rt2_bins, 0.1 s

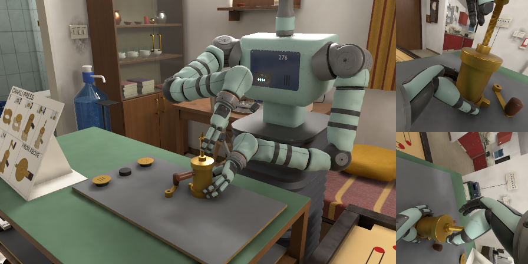R 481 17 166, 15 -37 -92, 93 37 0, 58, tips 13 4 105, 20 74 106, 6 75 105. L 485 3 29, 66 -54 -51, -64 -76 -2, 64, tips 13 2 105, 21 -72 106, 6 -77 106. Base. Camera 1153 536 494, -73 -61 -32, -64 77 -1

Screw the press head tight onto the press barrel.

0 131 126 144 133 130 128 127 128 132 128 128 124 128 128 125 128 128 128 128 128 128 128 47 128 129 128 128 128 128 128 126 128 128 128 128
